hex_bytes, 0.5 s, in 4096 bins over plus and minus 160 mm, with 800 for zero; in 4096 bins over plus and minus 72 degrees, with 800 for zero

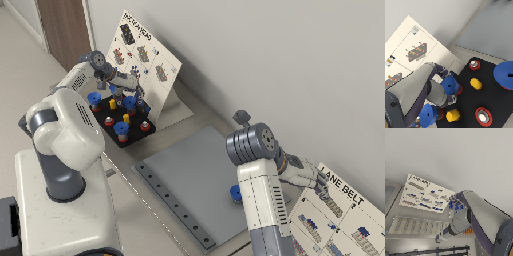R 181 926 738, 0 100 0, 96 0 28, 96, tips 15 -12 123, 21 106 124, 4 106 125, -13 107 122, -28 104 102. L -266 1341 1497, 0 100 0, -98 0 -22, 41, tips 15 -18 124, 24 -75 125, 6 -75 125, -10 -42 56, -22 -41 51. Base. Camera 1445, -2 70 71, 100 3 0

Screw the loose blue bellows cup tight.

8008008008008008000008008008008008008008008008008008008008008008007FD7FA8008067FA24B7728098417FF7FC7C27FD8007C38018018028297FB80081B800800800
